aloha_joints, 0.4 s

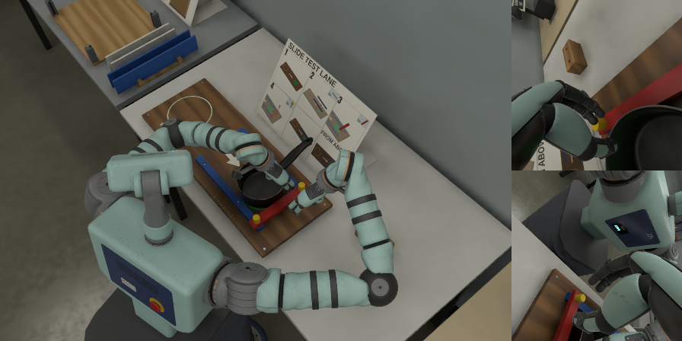R joints 69 77 -29 112 -85 124 47, 383 -222 1039, 13 23 -96, -85 53 1, 38, tips 13 14 105, 20 64 106, 5 65 106. L joints 86 24 -52 104 -148 101 145, 460 -85 942, 28 18 -94, -6 98 17, 31, tips 12 -18 105, 18 -61 106, 4 -61 105. Torso joints 176. Base. Camera -210 -586 2259, 42 37 -83, 57 -82 -8
[1.497, 0.422, -0.909, 1.817, -2.577, 1.768, 2.528, 0.38, 0.012, -0.018, 0.105, 0.018, -0.061, 0.106, 0.004, -0.061, 0.105, 1.207, 1.348, -0.498, 1.949, -1.478, 2.160, 0.821, 0.48, 0.013, 0.014, 0.105, 0.020, 0.064, 0.106, 0.005, 0.065, 0.106, 0.176, 0.000, 0.000, 0.000]

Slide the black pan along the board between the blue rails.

[1.517, 0.633, -0.778, 1.968, -2.434, 1.874, 2.457, 0.69, 0.012, -0.005, 0.105, 0.018, -0.073, 0.105, 0.004, -0.073, 0.105, 1.207, 1.348, -0.498, 1.950, -1.478, 2.160, 0.822, 0.48, 0.013, 0.013, 0.105, 0.020, 0.064, 0.106, 0.005, 0.065, 0.106, 0.176, 0.000, 0.000, 0.000]
